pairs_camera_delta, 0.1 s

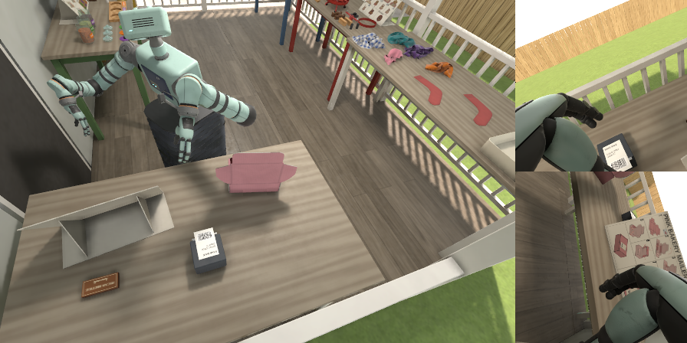R -837 -203 1203, -25 77 59, 79 51 -33, 78, tips 13 -6 104, 18 85 106, 4 84 105. L -257 -68 826, -42 72 56, -41 -70 59, 78, tips 13 6 104, 18 -85 105, 4 -84 105. Base. Camera 1839, 7 -61 -79

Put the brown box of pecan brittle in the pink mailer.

R: position x=+1 y=-1 z=+0 rotation rx=+0.0 ry=-0.1 rz=+0.1 thumb thumb_x=+0 thumb_y=+0 thumb_z=+0 index index_x=+0 index_y=+0 index_z=+0 middle middle_x=+0 middle_y=+0 middle_z=+0 | L: position x=+2 y=+0 z=+0 rotation rx=+0.0 ry=-0.1 rz=+0.1 grip=+1 thumb thumb_x=+0 thumb_y=+0 thumb_z=+0 index index_x=+0 index_y=+0 index_z=+0 middle middle_x=+0 middle_y=+0 middle_z=+0 | base forward=+16 left=-31 turn_left=-4.3
